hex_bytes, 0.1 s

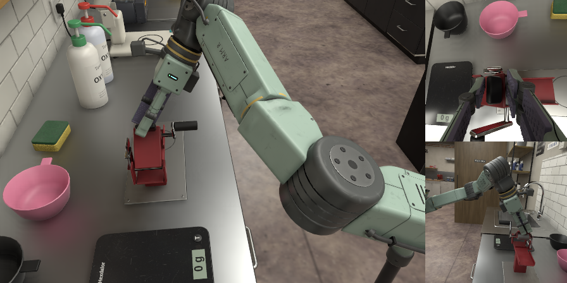R -135 414 563, -51 84 -20, -9 18 98, 32. Camera 1489, -1 63 77, 100 1 0

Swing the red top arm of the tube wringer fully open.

81C7807D474980B78CC70
